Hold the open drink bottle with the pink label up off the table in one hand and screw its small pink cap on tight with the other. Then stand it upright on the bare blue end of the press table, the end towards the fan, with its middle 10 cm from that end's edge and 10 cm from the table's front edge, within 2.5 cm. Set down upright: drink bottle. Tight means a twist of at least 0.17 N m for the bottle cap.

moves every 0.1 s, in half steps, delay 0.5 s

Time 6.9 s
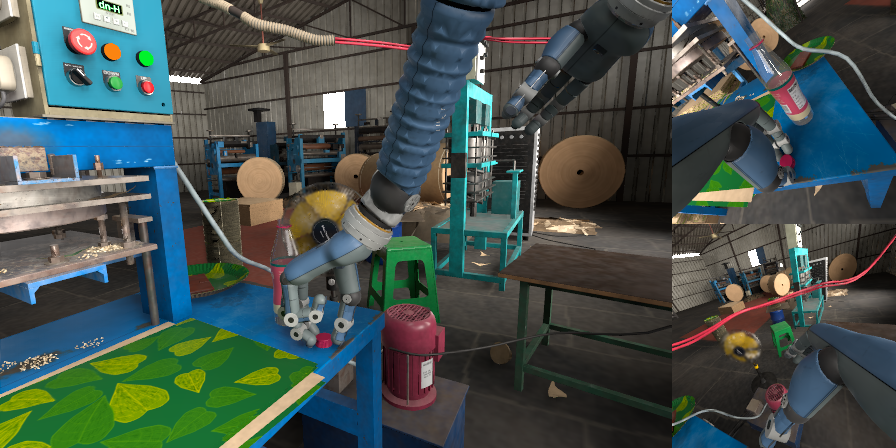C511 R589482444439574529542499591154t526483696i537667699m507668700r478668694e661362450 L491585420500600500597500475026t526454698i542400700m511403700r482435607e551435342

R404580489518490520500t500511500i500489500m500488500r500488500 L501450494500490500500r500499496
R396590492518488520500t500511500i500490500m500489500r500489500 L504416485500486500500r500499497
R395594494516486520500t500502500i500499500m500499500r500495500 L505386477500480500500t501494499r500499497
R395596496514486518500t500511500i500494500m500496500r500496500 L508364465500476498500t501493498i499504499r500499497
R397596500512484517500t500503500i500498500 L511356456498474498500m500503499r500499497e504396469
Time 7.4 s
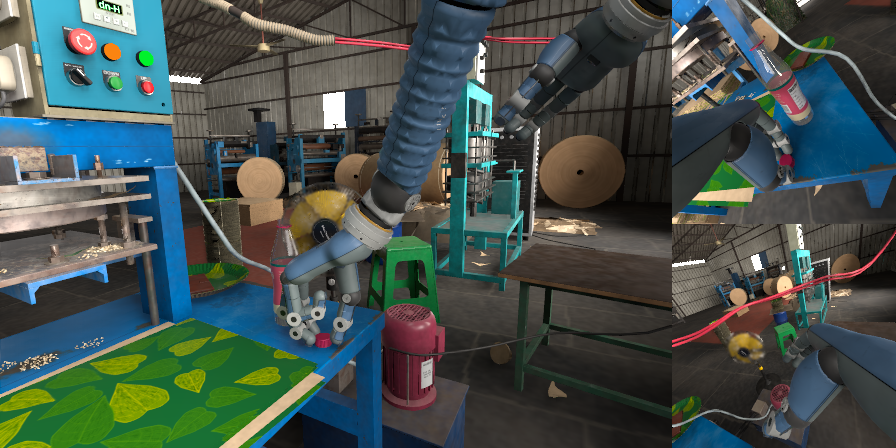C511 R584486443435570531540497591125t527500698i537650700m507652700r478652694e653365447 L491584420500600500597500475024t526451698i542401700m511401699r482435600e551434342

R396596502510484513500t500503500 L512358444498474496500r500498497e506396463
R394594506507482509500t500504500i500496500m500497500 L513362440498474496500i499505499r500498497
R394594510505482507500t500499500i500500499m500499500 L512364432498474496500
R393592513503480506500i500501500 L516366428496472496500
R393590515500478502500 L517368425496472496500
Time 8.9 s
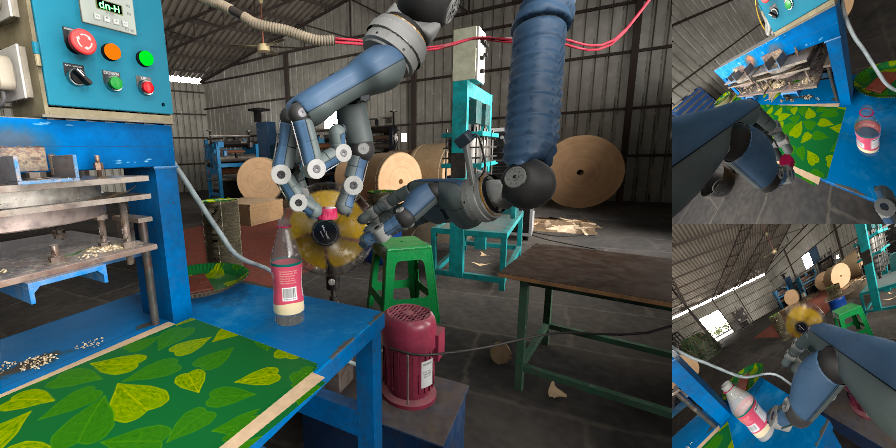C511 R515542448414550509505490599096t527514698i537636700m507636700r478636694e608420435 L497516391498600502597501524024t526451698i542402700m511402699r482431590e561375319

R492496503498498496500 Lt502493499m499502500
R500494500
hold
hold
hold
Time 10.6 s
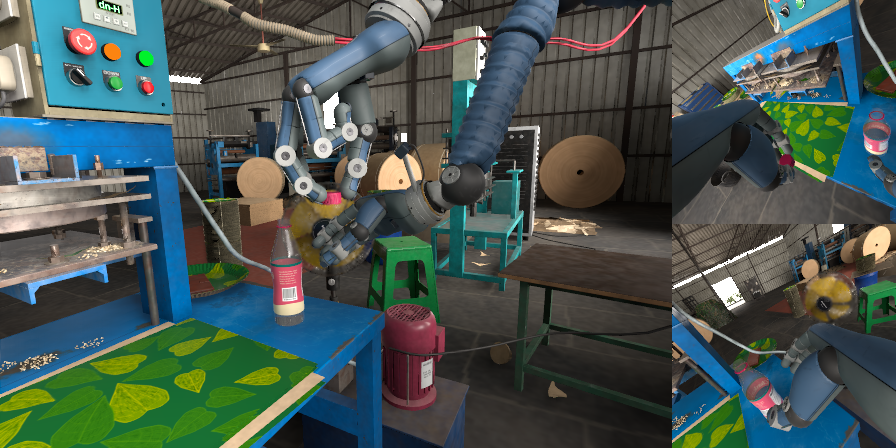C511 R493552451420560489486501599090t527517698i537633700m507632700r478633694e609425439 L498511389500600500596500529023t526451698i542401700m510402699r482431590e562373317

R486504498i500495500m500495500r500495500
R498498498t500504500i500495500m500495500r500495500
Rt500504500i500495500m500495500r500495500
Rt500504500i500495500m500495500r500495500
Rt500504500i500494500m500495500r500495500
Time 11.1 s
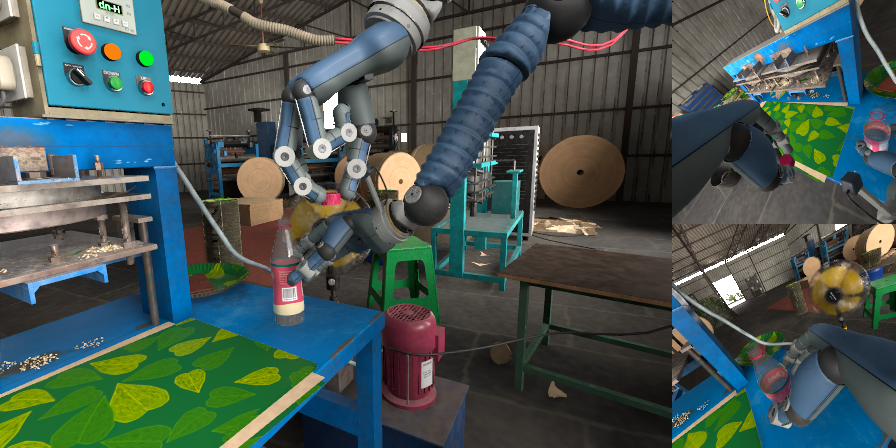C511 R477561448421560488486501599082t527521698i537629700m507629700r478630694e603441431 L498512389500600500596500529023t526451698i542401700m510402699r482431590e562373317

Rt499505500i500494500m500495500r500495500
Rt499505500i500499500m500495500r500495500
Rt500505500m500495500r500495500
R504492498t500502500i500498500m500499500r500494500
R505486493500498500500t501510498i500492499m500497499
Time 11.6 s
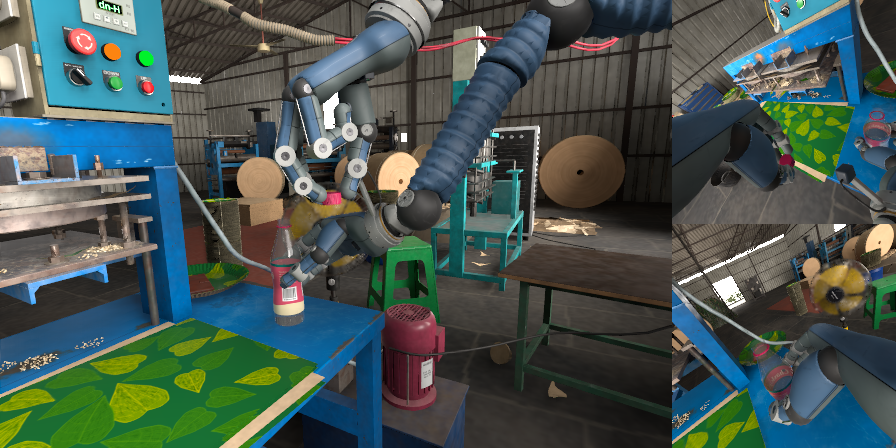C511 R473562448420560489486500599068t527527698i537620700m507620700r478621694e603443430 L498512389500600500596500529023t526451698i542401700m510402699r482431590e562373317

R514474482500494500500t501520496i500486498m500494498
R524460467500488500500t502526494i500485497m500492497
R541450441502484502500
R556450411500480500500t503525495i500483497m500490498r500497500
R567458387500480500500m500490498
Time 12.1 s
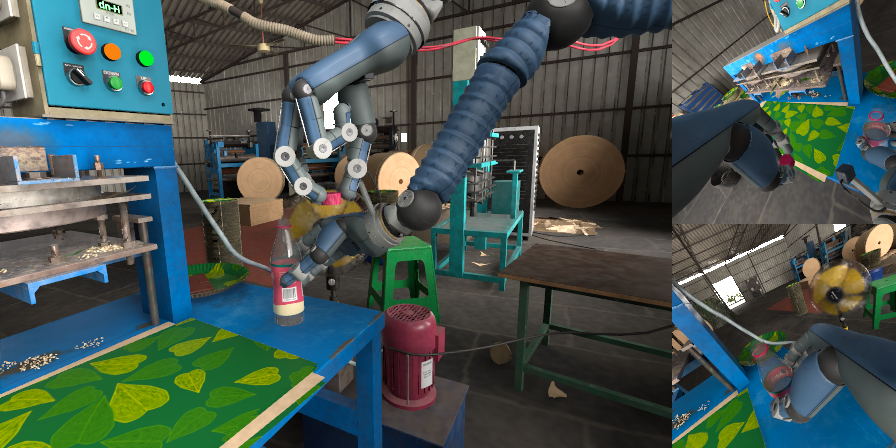C511 R473562448420559489486500599059t527531699i537618700m507615700r478614694e603443430 L498512389500600500596500529023t526451698i542401700m510402699r482431590e562373317

R568466377498482500500 Lt501494499i499506498m501502499
R566476372500482500500
R563484370498482500500
R559488366498482500500
R555490365498484500500
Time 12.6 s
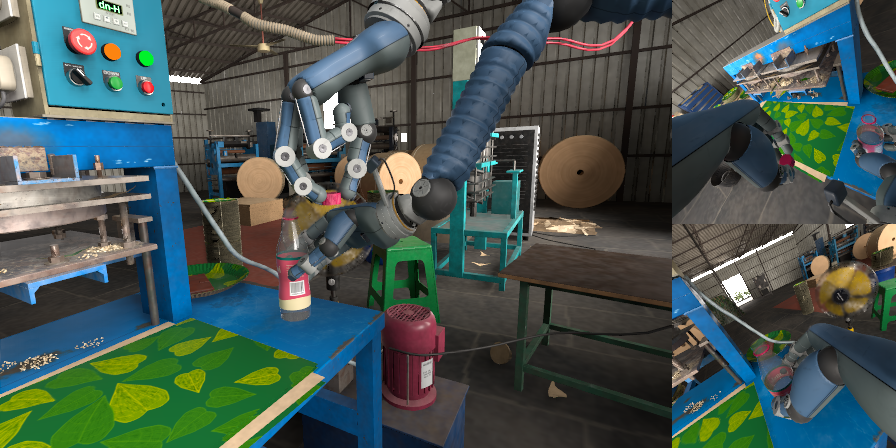C511 R479556439421560483479499598052t526536697i537614700m507614699r478610694e604433431 L498512389500600500596500529023t526451698i542401700m510402699r482431590e562373317

R546492376498486500500
R537494387498488500500
R526496416498490500500
R517496442498492500500e496518496
R511494471e501514512
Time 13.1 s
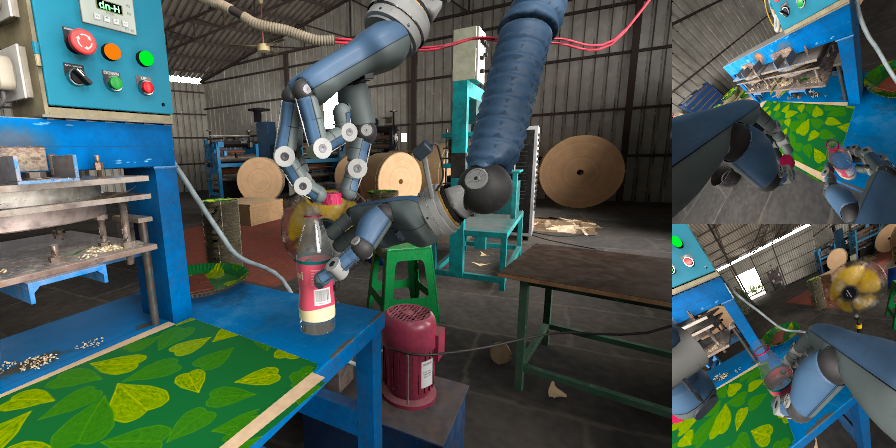C511 R492551413424560474468499595051t526536697i537613700m507613700r478607694e603424427 L498512389500600500596500529024t526452698i542402700m512402699r482431590e562373317

hold
hold
R502494500
hold
hold
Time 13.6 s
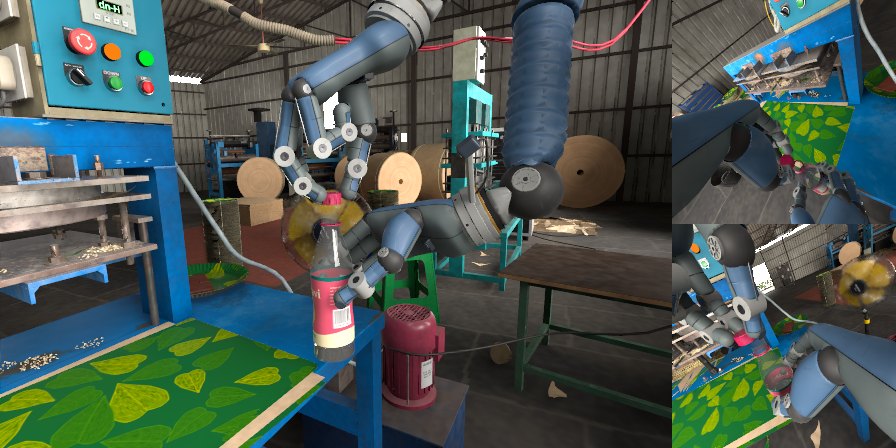C511 R499551391426560469461499592051t526536697i537613700m507613700r478607694e601423419 L498512389500600500596500529024t526452698i542402700m512402699r482431590e562373317

hold
L506502499
L508508499500498500500
L510514499500496500500
L506512501500490500500
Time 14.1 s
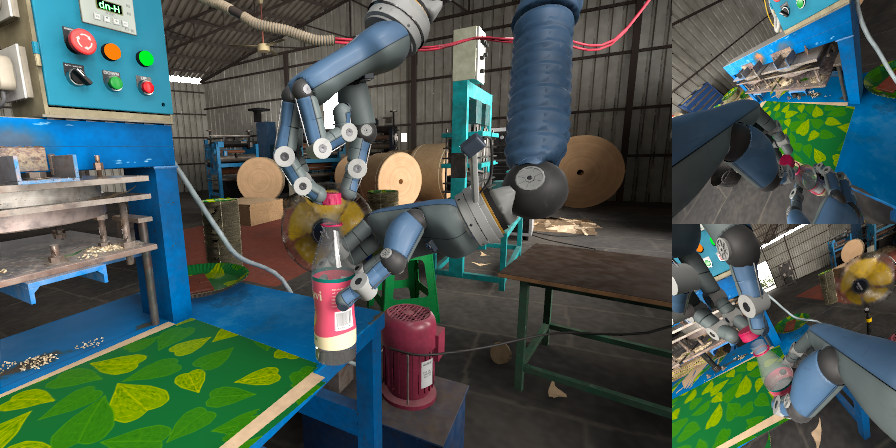C511 R500551390427560468460500592051t526536697i537613700m507613700r478607694e601423421 L498512389500600500596500529024t526452698i542402700m512402699r482431590e562373317

Rt504523495i499485496 L504510502500480500500
L502508502500468500500
L504510500500460500500
L504510500500456500500
L504510502498460500500
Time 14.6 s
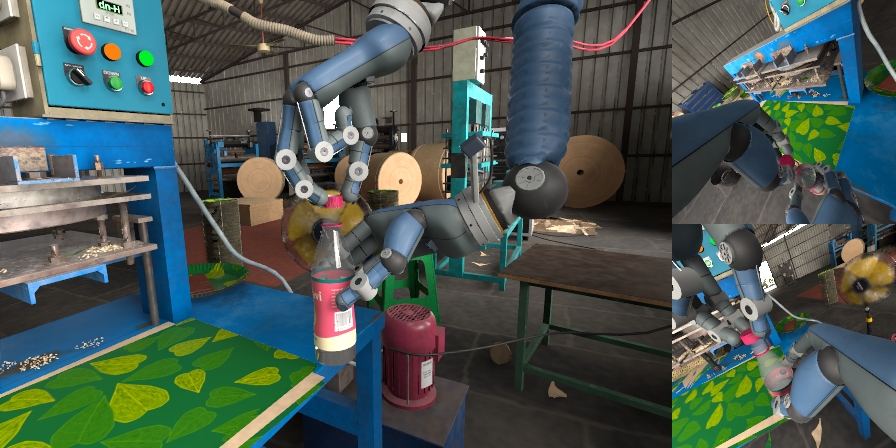C511 R500551390427560468460500592051t526536697i537613700m507613700r478607694e601424421 L499513389500600500596500529024t526452698i542402700m512402699r482431590e562374318

L504512502498464500500e495550545
L504512502498474500500e494544537
L504508500
L504502500500510502500
L504500498500536502500
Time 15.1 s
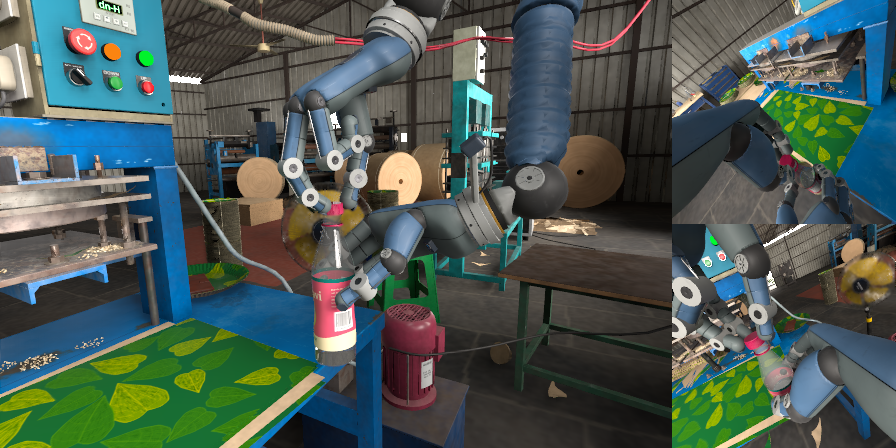C511 R500551390427560468460500592050t527536697i536613700m507612700r478607694e601424421 L499515389500600500587500549024t526452698i542402700m512402699r482431590e561379323

L502500498500570502500i499504499m500501499
L502498498500596500500
L502498498500612500500e478456416
L504498498500618498500
L506498499502618498500
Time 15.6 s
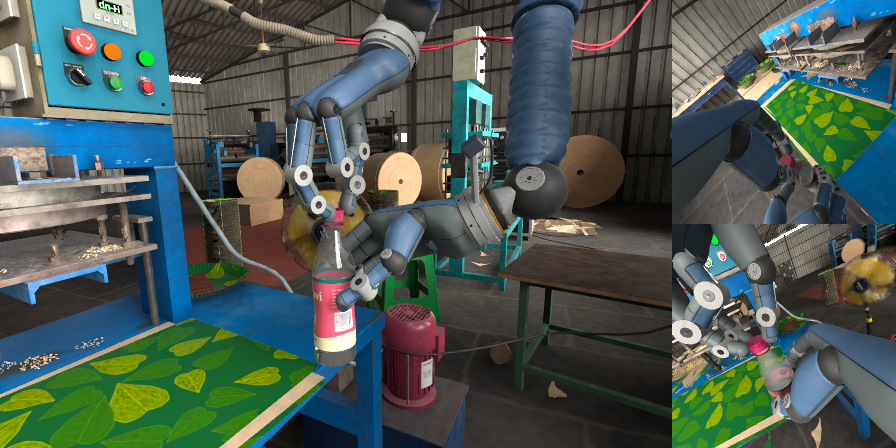C511 R500551390427560468460500592050t526536697i536612699m507612700r478607694e601424421 L499518389500600500577500563024t526452698i542403699m512402699r482431590e562383328

L508498499502618498500
L508498499502618500500e439504394
L508500497502616500500
L508500497502604500500
R504494502 L504498500502592500500
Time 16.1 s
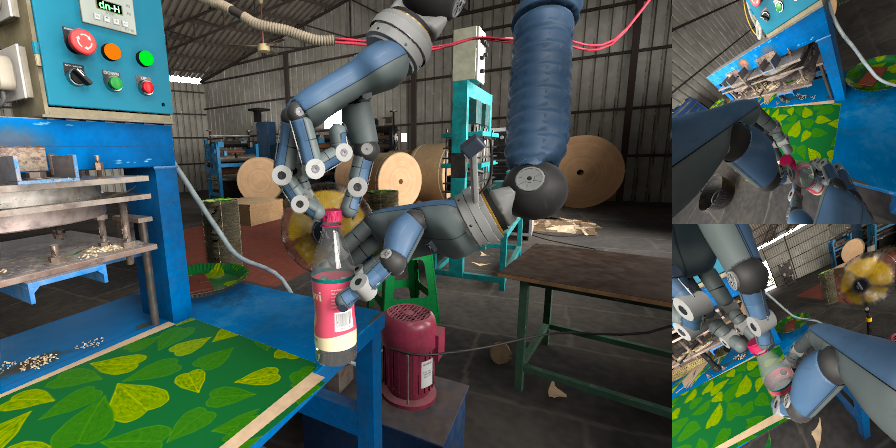C511 R500551390427560468460500592050t526536697i536612699m507612699r478607694e601424421 L498518389500600499600501505024t527452698i542402700m512402699r482431590e560373315

L504496500502582500500e521506556
L502494502502588502500e509522561
L504496500500596500500
L504500496500608500500
L504500496500612500500e451586542
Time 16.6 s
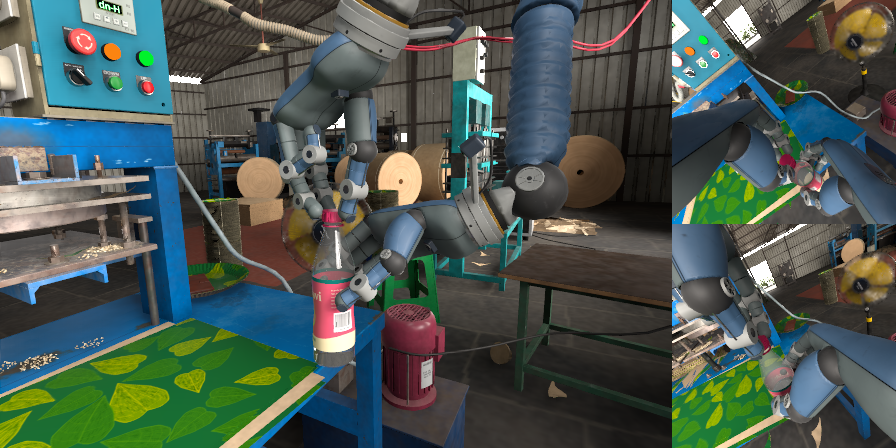C511 R500551389427560468460500592050t526536697i536612699m507612700r478607694e601424421 L499518389500600499570499429024t527452698i542402700m512402698r482431590e552371296

L503500494500600500500
L503498494498582500500
L504498498498552500500
hold
hold
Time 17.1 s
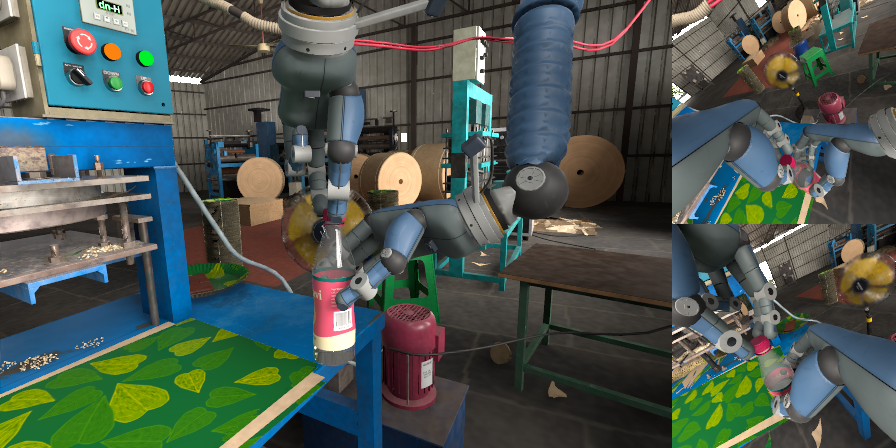C511 R500551390426559468460500592050t527536698i536612699m507612700r478607694e601424421 L499518389500600500511500401024t527452698i542402700m512402699r482431590e553373304

L504498500
hold
hold
Lt500496499i500503499m500501500
L504496502t500499500i500501500m500501500
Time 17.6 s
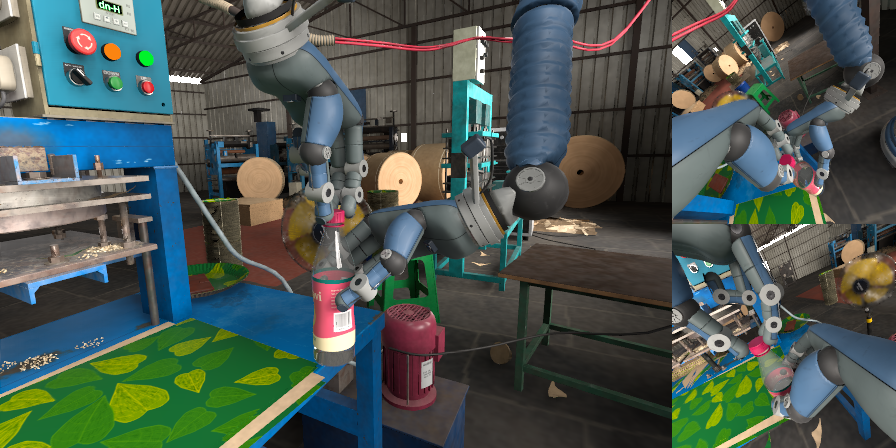C511 R500551390426560468460500592050t526536698i536612699m507612700r478607694e601424421 L499518389499600500457500410024t527451698i542402700m512402699r482431590e547384308

Lt500501500i500499500m500499500
Lt500503500i500497500m500497500
Lt500504500i500496500m500496500
L504496500t500506500i500493500m500493500r500501502
Lt500506500i500492500m500490500r500502508
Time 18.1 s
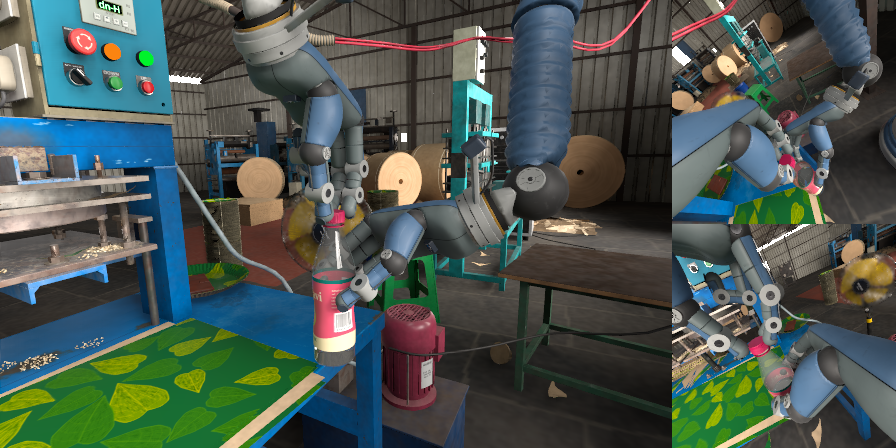C511 R500551390426560468460500592050t526536698i536612699m507612700r478607694e601424421 L499518388500600500457500409024t527451698i542402700m512402699r482431590e547385308

Lr500502508
Lm500496501r500501509
Rt502523495m501492497 Lr500501508
Lr500502507
hold
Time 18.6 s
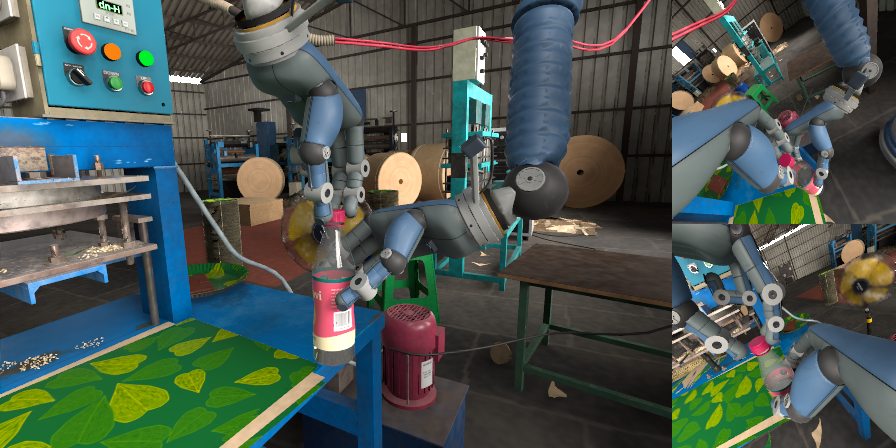C511 R500551390426560468460500592050t526536698i536612699m507612700r478607694e601424421 L499518389500600500457500409033t526456699i542397700m512397699r482432591e547385308

hold
L502500500r500500501
L502502500500494500500
L504502500500476500500
L504500502500450500500
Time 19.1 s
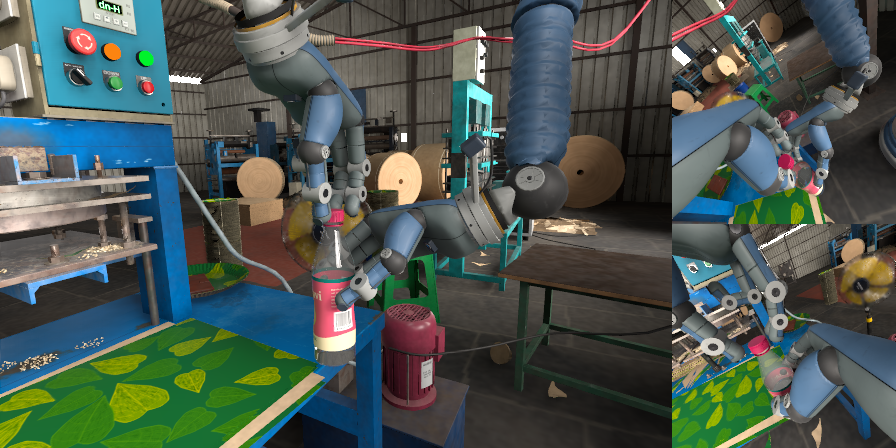C511 R500551390427560468460500592050t527536698i536612699m507612699r478607694e601424421 L499518389500600500457500409044t526460698i542391700m512390700r482434603e547385308

L504496504502420500500e527456489
L504494502502400500500
L504494500500390502500
L504494498500390502500
L504496496498396502500
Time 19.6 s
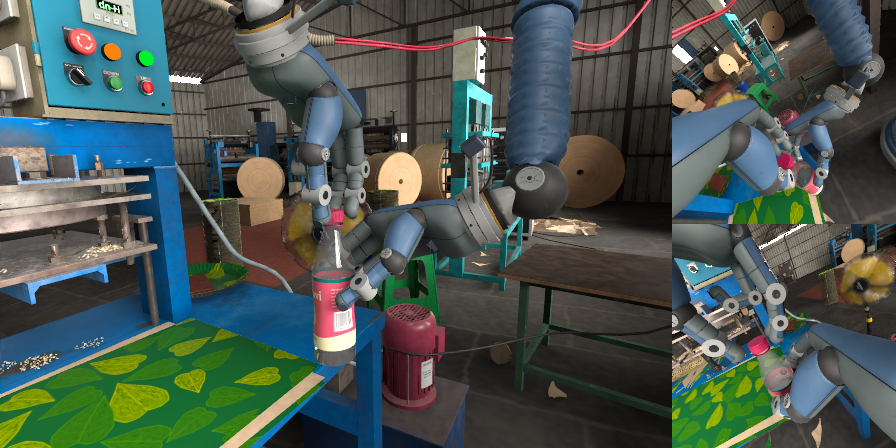C511 R500551390427560468460500592050t526536698i536612699m507612699r478607694e601424421 L499519389500600500461500408044t526460698i542391700m512390700r482436606e547384308

L505498495500406500500
L504498496500408500500
L504498498500404500500
L506498497500398500500
L508498501500392500500
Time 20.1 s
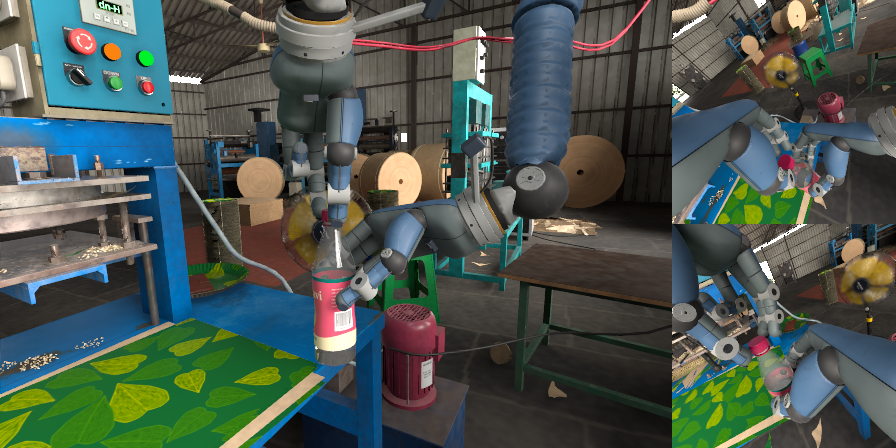C511 R500551390427560467460500592050t526536698i536612699m507612699r478607694e602424421 L499519389500600500526500403044t526460698i542391700m512390700r482436606e554372303

L508498501498388502500
L504496502498384502500
L504498500496384500500
L504498500498384498500
L508500501498390498500t500493500i500506500m500506500
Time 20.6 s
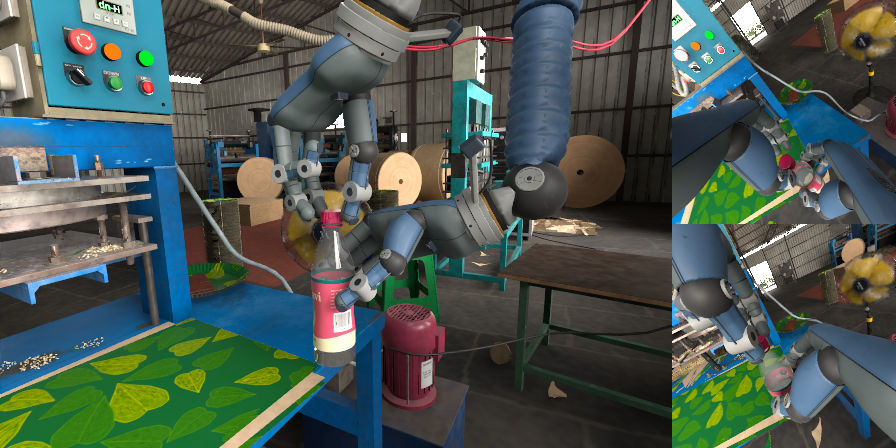C511 R499551389427560468460500592050t526536698i536612699m507612699r478607694e601424421 L498519389501600501583500444044t526460698i542391700m512390700r482436606e552372297

L508500501498408498500
L510500503498434500500i500506500m500506500
R504494500 L506498503498464500500t500494500i500506500m500506500
Lt500495500i500506500m500506500
Lt500495500i500506500m500506500
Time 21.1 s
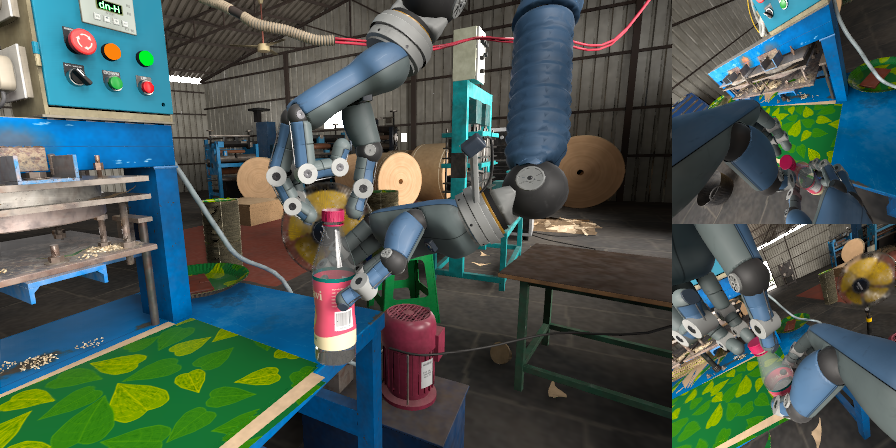C511 R500551390427560468460500592050t526536698i536612699m507612699r478607694e601424421 L498519388500600501597500524044t526460698i542391700m512390700r482436606e561375319

L502498500500500500500t500500499i499501499m500506499
Lm500506500
L502498500500508500500t501494498i499505499m499501499
L502496500500524500500t502484496i499509498m499503498r500499497e497496494
L502496500500550500500t502477495i499511498m499506497r500500495
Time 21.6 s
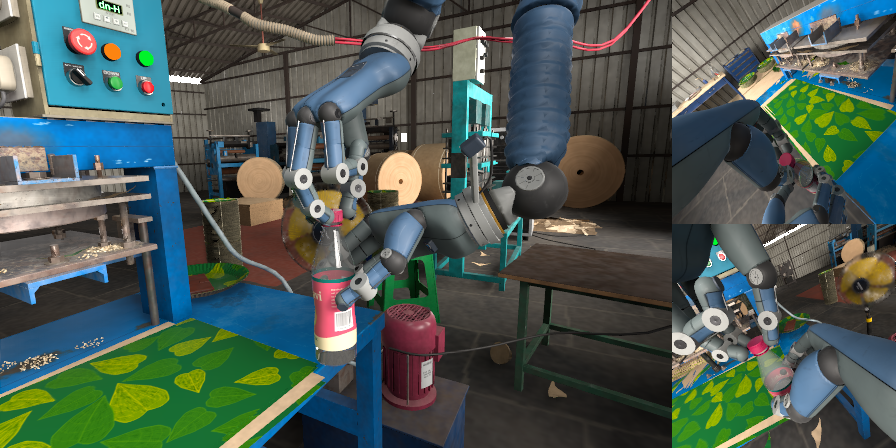C511 R500551390427560468460500592050t527536698i536612699m507612699r478607694e601423421 L499519389500600500576500565026t526452699i542399700m512399700r482436606e561385329

L502496498500578500500t502476494i498512497m500508497
L502496500500600500500t502475493i498514496m500509496r500500495
L504496500500614500500t503476493i498515495m500510496r500500495e476454414
Rt500523495 L504496500502618500500
L506496499502618500500r500499496
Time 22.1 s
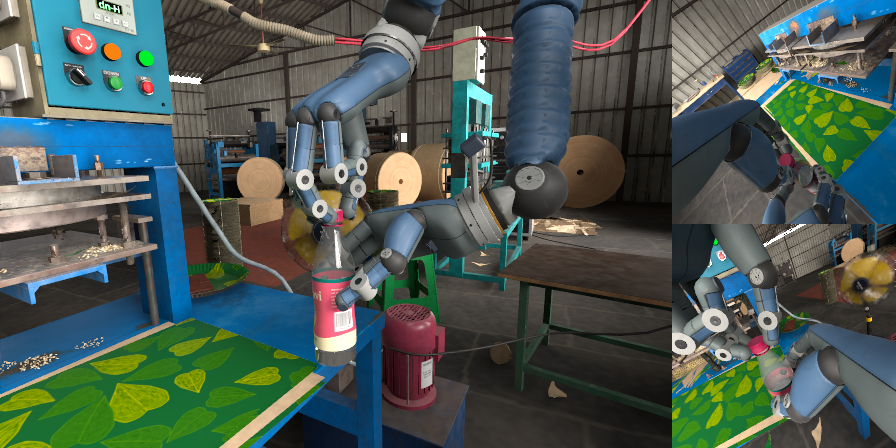C511 R500551390427560467460501592050t527536698i536612699m507612699r478607694e601424421 L499519389500600500578500562023t526451698i542401700m511404699r482435606e561384328

L508496499502618500500r500499496
L508496499502618500500
L506496499502614500500r500499496
L504496500502602500500
L502494502502590500500
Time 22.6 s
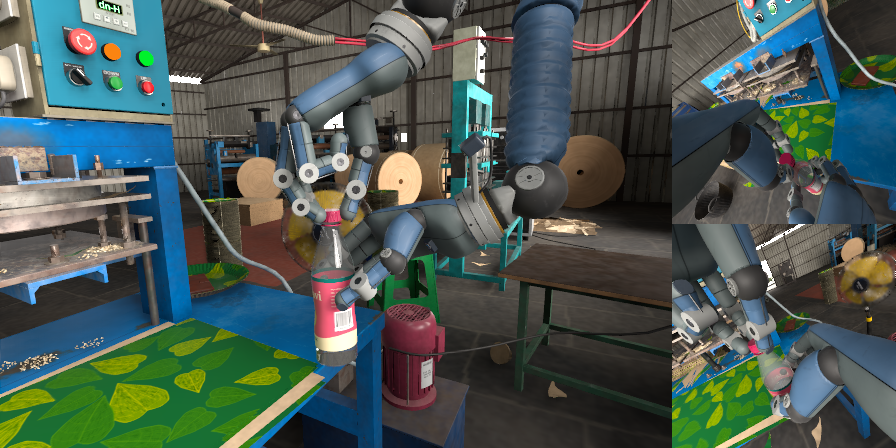C511 R500551390427560467460501592050t527536698i536612699m507612699r478607694e601423421 L498519389500600499600500508021t525449698i543401700m511404699r482435598e560373314

L502494502502588500500r500498498
R504494504 L502492502502594500500
L504494500502604500500
L502496498500610500500
R502498498502498500500 L502498496500606500500t498475492i497516495m499506497
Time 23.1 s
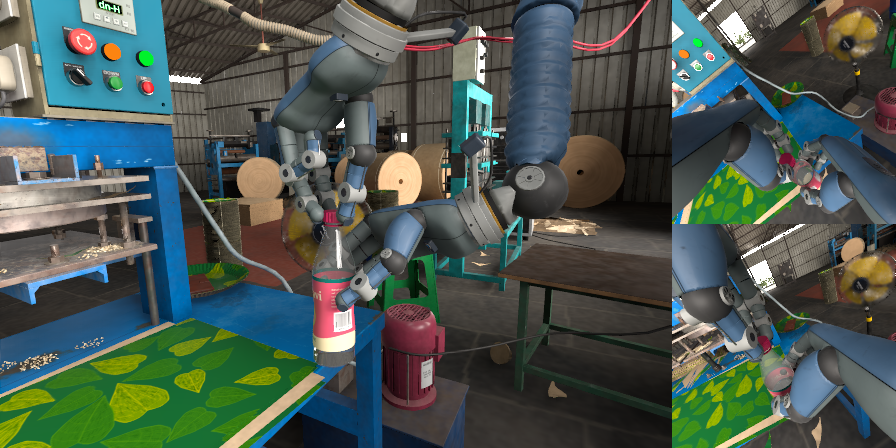C511 R500551389427560467460501592050t526536698i536612699m507612699r478607694e601424421 L499519389500600499567499426021t525449698i543401700m511404699r482433592e551371296

L502498496498592500500
L504496496498568500500
Lt494476493
R504496502 L504494500500516500500
hold
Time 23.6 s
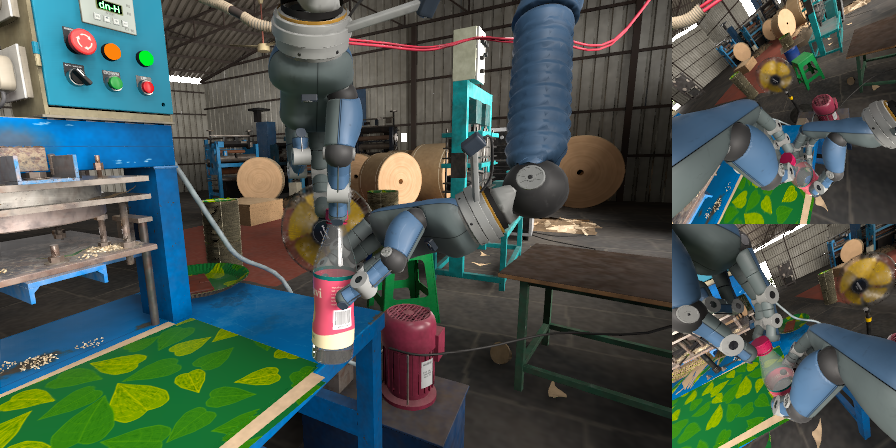C511 R500550390426559468460500592050t526536698i536612699m507611699r478607694e601423421 L499519389500600501502501400020t531449698i543400700m511407698r482431590e551375303

Lt492477492m501504498
hold
hold
Lt491477492
L504494504
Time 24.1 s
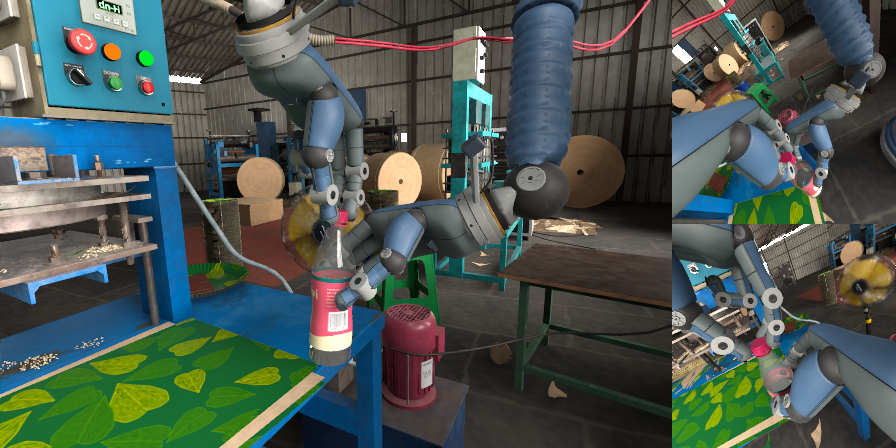C511 R500551390426560469460499592049t527536698i536611699m507610698r478607694e601423420 L499519388500600500458500409019t532448698i543399701m510408698r482431590e545385306

L507492505
L507492505500504500500t490477492
hold
hold
Rt498524495i501487498
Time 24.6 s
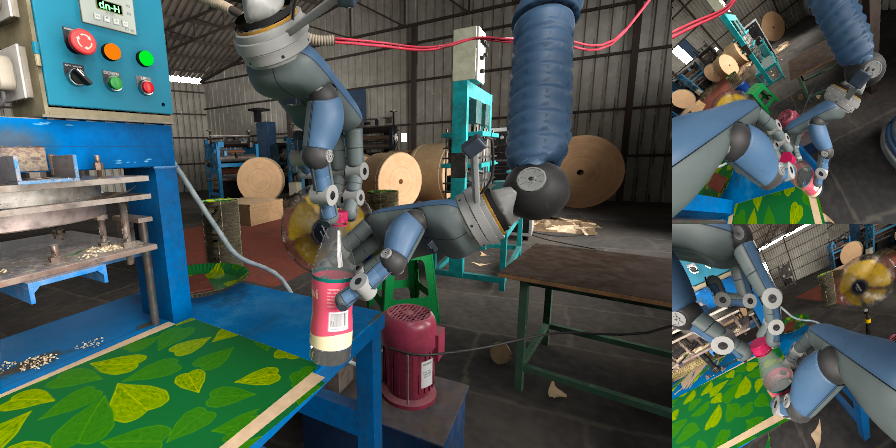C511 R500551390426560469461499592049t527536698i536611699m507610698r478607694e601424420 L499519388500600500459500409019t532448698i543399701m511407698r482431590e545385306

hold
L504494502t490478492
L504494502500500500500t493486496i498511497m500502499
L504494502500496500500t499498500i500502500m500501500
L504494502500488500500t500501500i500499500m500499500e499510510
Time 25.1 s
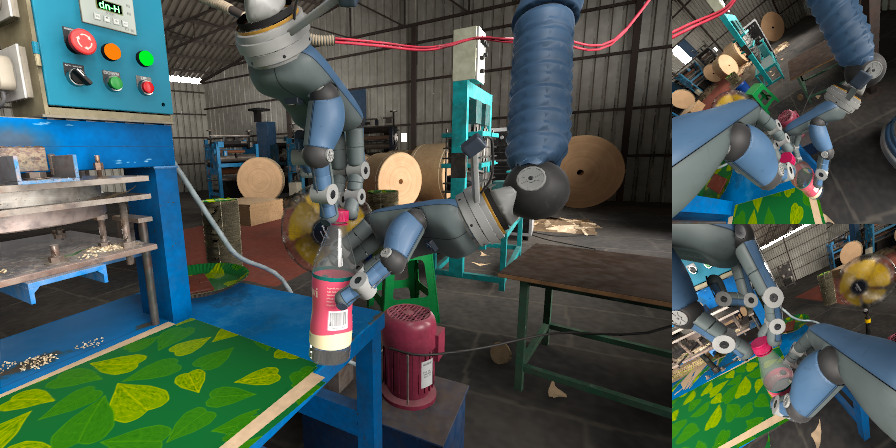C511 R500551390426560469461500592049t528536698i536611699m507610698r478607694e601423421 L499519389500600500458500409019t530448698i543399701m511407698r482431590e545385307

L504494500502482500500t500502500i500498500m500497500
L504490500502478500500t500503499i500497499m500495500
L504476498500478500500t499505499i499495499m500492500r500501502
L509460495500476500500t498514499i499488499m500484501r500502508
L520444484500470500500t497515499i499488499m501483501r500502508e533450490
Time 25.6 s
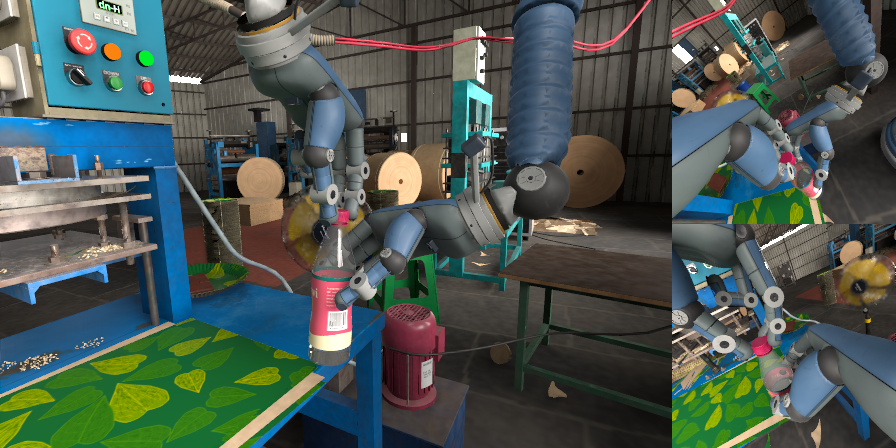C511 R500551390426560469461500592049t527536698i537612700m507610698r478607694e601423421 L499519389500600500460499408020t530449698i543399701m510407698r482431590e546385307

L535440472500464500500t497510500i499492500r500501509
Rt503522495 L546444460500458500500r500501508
R503494506 L549454458498458500500m500498500r500502507
R500496520500502500500 L542466465498466500500r500501505
R497496545500506500500 L527476477498478500500
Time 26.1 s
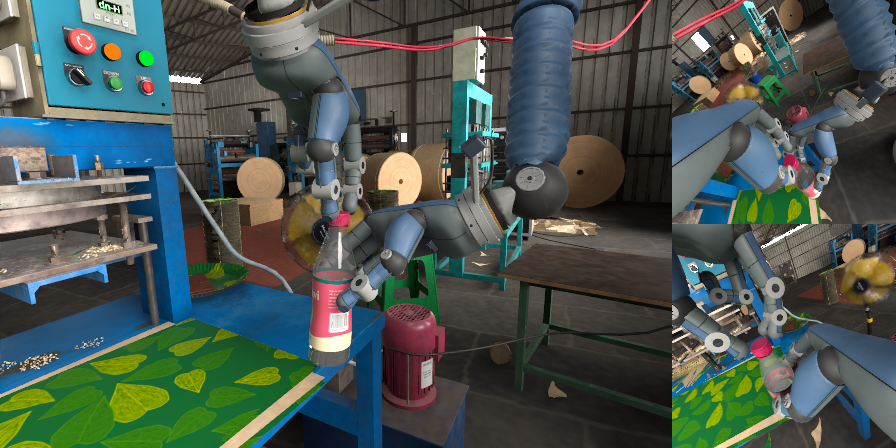C511 R500551390427560468459500591049t524537698i537612700m507612699r478607694e601423421 L499516389500600500474500404036t529457698i542392700m510397698r482433593e548380304

R493496579498508500500 Lr500500501
R491496610498512500500
R487494632498514500500
R488496642500514500500t504522496i499485497 L504496502
R489496644500516500500
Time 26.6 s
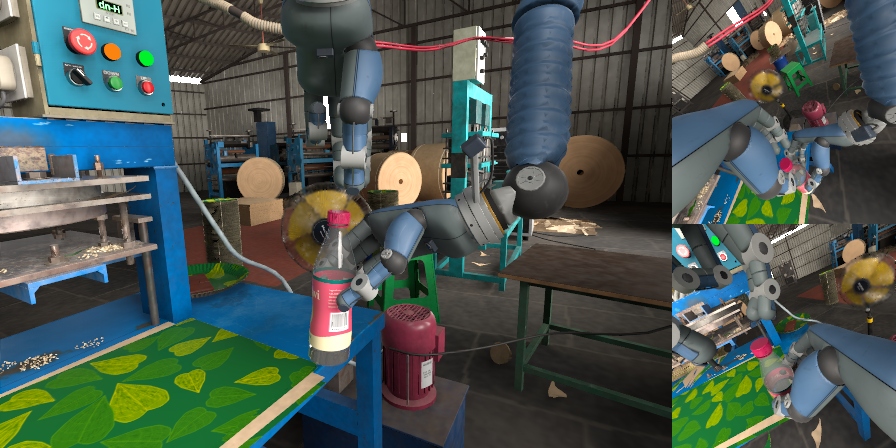C511 R500551390427560468459500591049t524537698i537612700m507612699r478607694e602424421 L507506382499600500502500400057t527467698i541384700m511385699r482435605e559364295

R489502644500518500500
R488510640500520500500
R488520634500522500500
R490532618500524500500
R495540591500522500500
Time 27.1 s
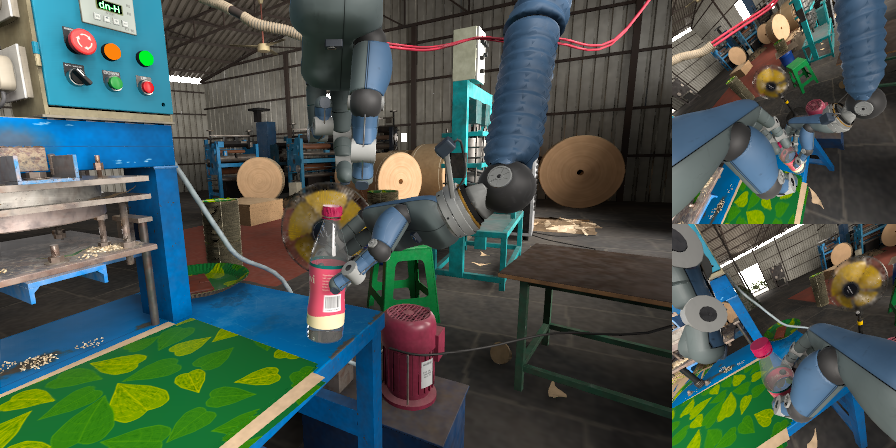C511 R497551411425560473467501594049t524537698i537612700m507612699r478607694e605423431 L508505381500600500506500400057t527467698i541384700m511384699r482435606e561361294

R499542557502520500500
R501534530502516500500
R503522508
R502510500
hold
